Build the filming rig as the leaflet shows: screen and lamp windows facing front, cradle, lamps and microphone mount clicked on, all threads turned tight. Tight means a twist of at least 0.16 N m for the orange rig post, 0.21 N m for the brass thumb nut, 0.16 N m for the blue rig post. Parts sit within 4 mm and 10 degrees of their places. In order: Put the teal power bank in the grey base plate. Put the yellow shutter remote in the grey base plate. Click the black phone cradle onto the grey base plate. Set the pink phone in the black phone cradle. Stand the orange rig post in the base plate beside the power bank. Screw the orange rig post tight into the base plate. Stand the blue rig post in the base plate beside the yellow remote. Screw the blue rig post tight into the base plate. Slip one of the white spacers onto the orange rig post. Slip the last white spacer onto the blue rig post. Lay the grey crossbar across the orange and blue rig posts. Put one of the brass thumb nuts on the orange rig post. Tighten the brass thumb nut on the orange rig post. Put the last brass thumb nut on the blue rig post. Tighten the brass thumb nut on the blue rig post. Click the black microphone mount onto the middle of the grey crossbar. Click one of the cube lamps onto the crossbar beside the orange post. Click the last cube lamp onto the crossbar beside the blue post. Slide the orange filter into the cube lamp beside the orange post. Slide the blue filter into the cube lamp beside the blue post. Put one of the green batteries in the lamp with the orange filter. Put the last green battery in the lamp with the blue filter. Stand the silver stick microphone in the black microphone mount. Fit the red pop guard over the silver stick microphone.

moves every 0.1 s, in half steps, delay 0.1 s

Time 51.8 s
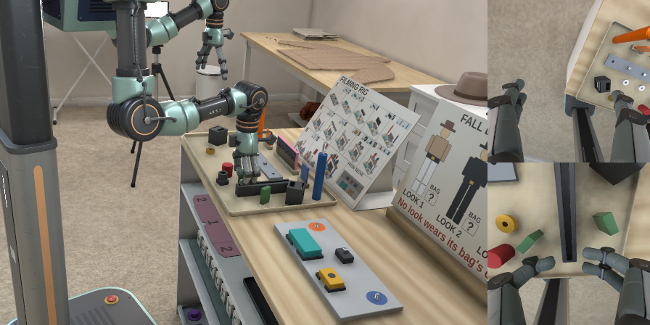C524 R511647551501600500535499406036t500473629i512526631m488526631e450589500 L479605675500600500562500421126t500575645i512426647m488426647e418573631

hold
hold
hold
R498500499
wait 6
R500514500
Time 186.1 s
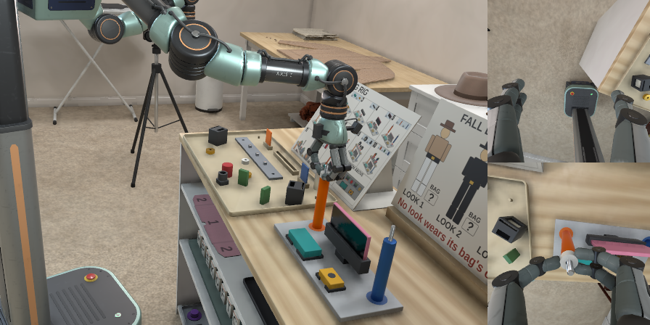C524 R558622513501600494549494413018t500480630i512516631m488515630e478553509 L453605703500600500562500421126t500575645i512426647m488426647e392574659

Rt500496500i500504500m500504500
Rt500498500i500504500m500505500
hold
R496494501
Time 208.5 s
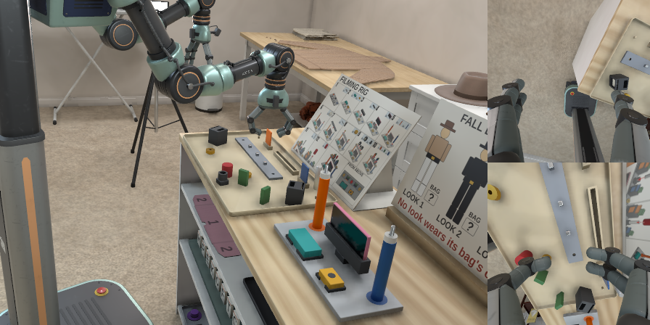C524 R527633603500600500598500521047t500467629i512532631m488532631e464580555 L468605685500600500562500421126t500575645i512426647m488426647e407574641

R476558565501480498500
R484556542501486498500
R488550526501492498500
R493536512
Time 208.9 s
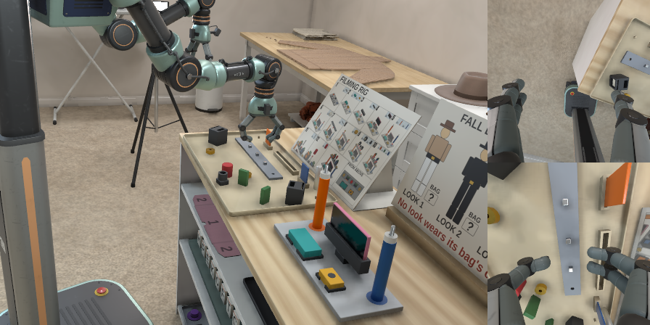C524 R523647616501600500594499534049t500466630i512533632m488533632e464576562 L468605685500600500562500421126t500575645i512426647m488426647e407574641

R497522503
R499510498502500499500
hold
hold
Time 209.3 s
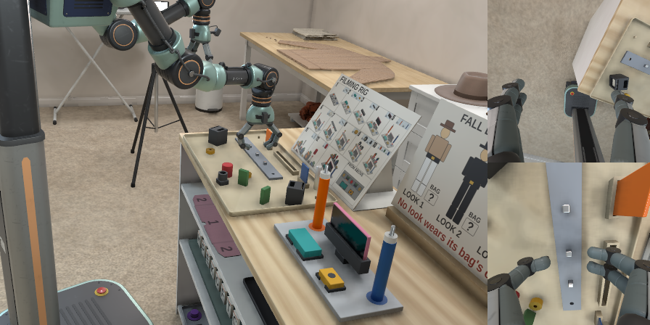C524 R522650617501600500594499535049t500466630i512533632m488533632e464576563 L468605685500600500562500421126t500575645i512426647m488426647e407574641

hold
R498498499
hold
R499498498
R502498499
hold
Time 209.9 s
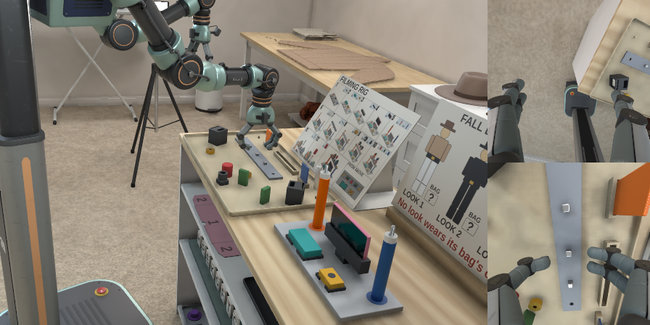C524 R523650617501600500594498534049t500466630i512533632m488533632e465576563 L468605685500600500562500421126t500575645i512426647m488426647e407574641

hold
hold
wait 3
R495514497
R495532495
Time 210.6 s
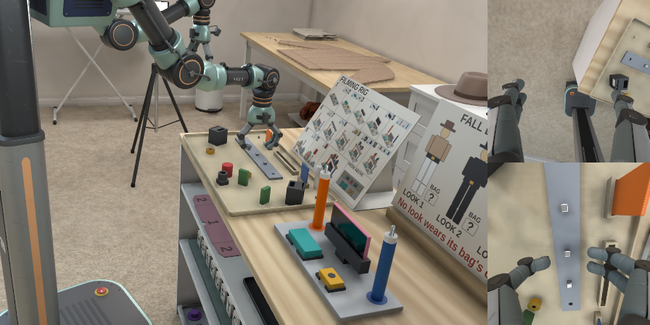C524 R522653616501600500594499534049t500466630i512533632m488533632e465576563 L468605685500600500562500421126t500575645i512426647m488426647e407574641

R495536497
R498532499
R498520499
hold
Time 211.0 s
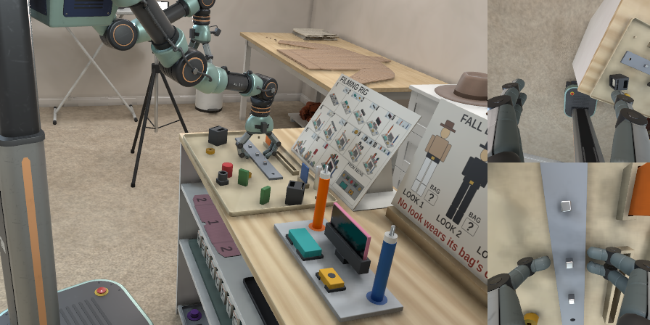C524 R522658616501600500594499534049t500466630i512533631m488532631e467574564 L467605685500600500562500421126t500575645i512426647m488426647e407574641

Rt500505499i500495499m500495499
hold
hold
Rt500506500i500495500m500495500
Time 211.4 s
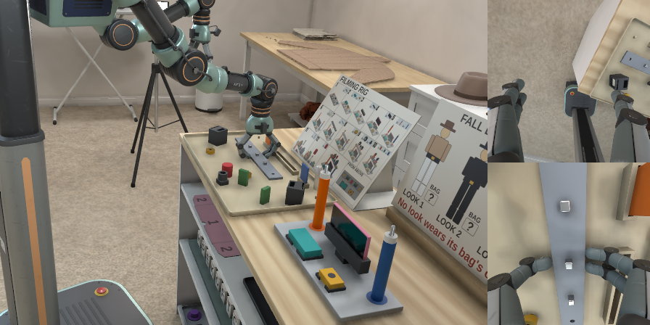C524 R523658617502600501594498534042t500469629i512529630m488529630e467574564 L468605685500600500562500421126t500575645i512426647m488426647e407574641

Rt500502500i500499500m500499500
Rt500505499i500498499m500498499
Rt500507498i500495498m500495498
Rt500509497i500493497m500493497
Rm500494498
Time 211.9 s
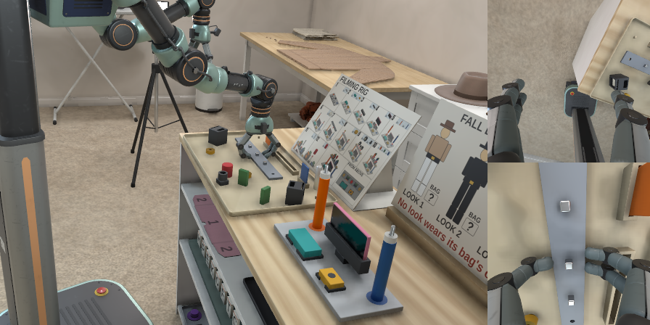C524 R522659616501600501594499534039t500472629i512528630m488528630e467574564 L467605685500600500562500421126t500575645i512426647m488426647e407574641

Ri500494498m500494498
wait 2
R499486496
R502472493
R511454480
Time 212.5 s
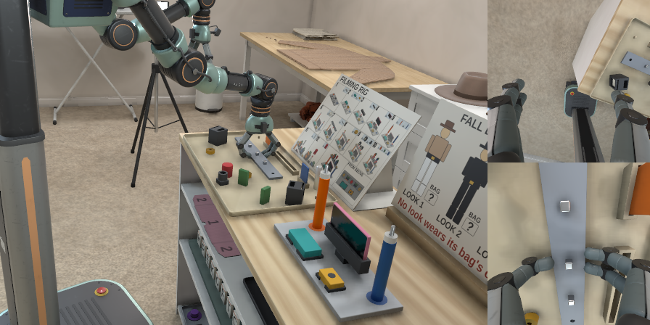C524 R523656616501600501594499534039t500472629i512528630m488528630e466575563 L468605685500600500562500421126t500575645i512426647m488426647e407574641

R519442464
R531438446501500502500
R543438430
R553444415
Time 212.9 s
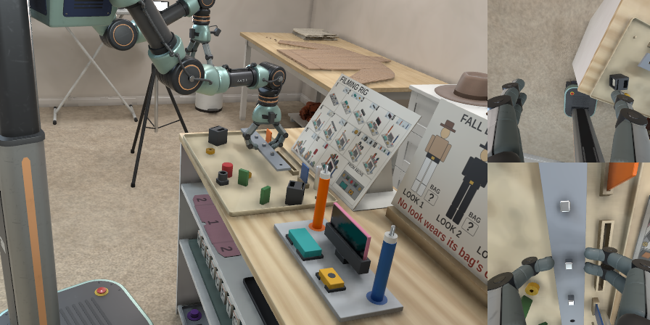C524 R529644605501600501594499534039t500472629i512528630m488528630e467579554 L467605685500600500562500421126t500575645i512426647m488426647e407574641

R560452403498502501500
R565454395
R562454394
R558456395
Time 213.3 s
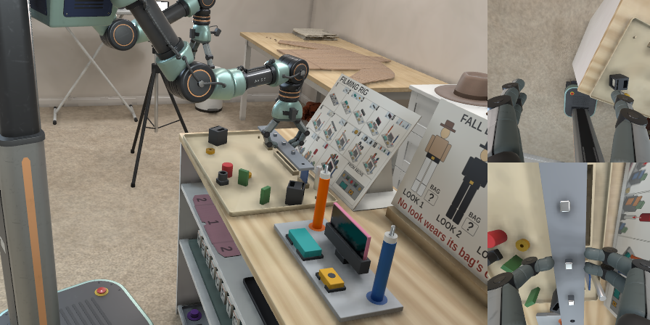C524 R543634584501600500594499534039t500472629i512528630m488528630e476578539 L468605685500600500562500421126t500575645i512426647m488426647e407574641

R556456393
R551456393
R548454389
R542454389
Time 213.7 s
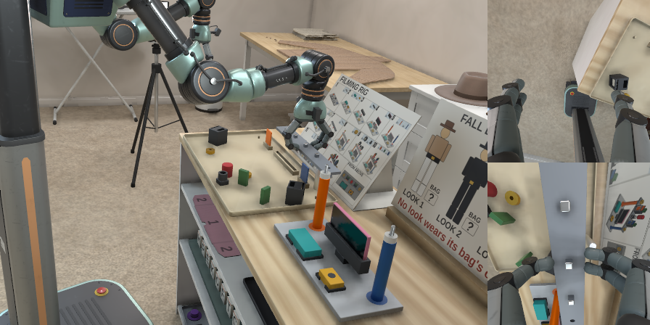C524 R555625560501600500594499534039t500472629i512528630m488528630e485573521 L468605685500600500562500421126t500575645i512426647m488426647e407574641

R537456386
R530456384
R526454383
R522454382
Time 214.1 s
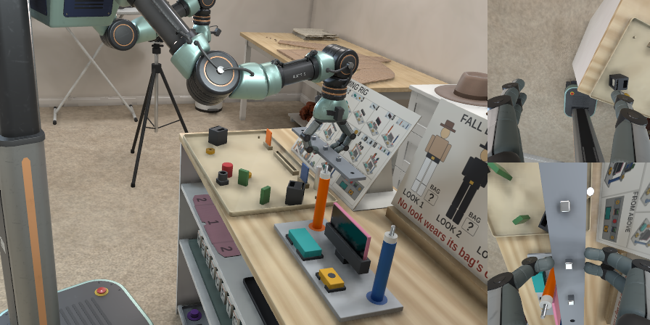C524 R563616535501600500594499534039t500472629i512528630m488528630e490564502 L468605685500600500562500421126t500575645i512426647m488426647e407574641

R517456379
R512456376
R510456377500502500500
R508460379
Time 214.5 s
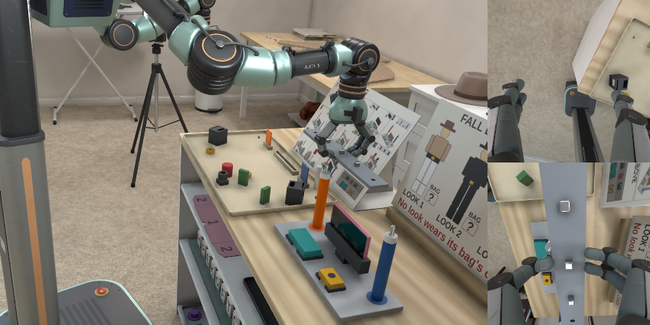C524 R567607509500600500594499533039t500472629i512528630m488528630e490550483 L468605685500600500562500421126t500575645i512426647m488426647e407574641

R507468382
R505490397
R504512418499500498500
R502528439
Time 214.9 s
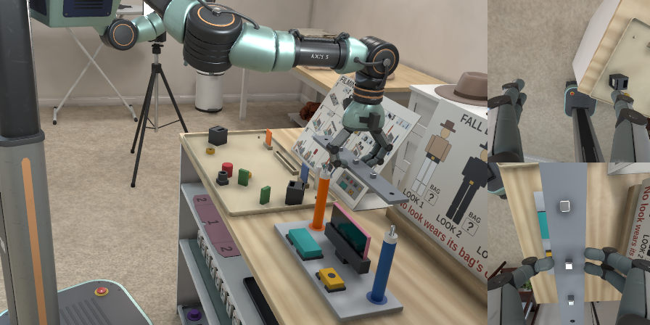C524 R569606486501600501594499533039t500472629i512528630m488528630e490539474 L468605685500600500562500421126t500575645i512426647m488426647e407574641

R501532458499500498500
R499528480
R496520493
R494510500
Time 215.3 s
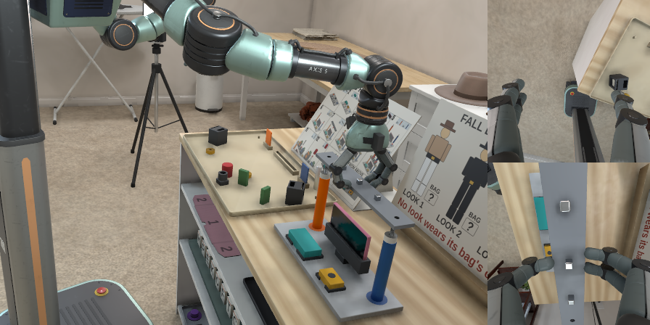C524 R570612480501600501594498533039t500472629i512528630m488528630e489542476 L468605685500600500562500421126t500575645i512426647m488426647e407573641

hold
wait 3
R496496501
hold
hold
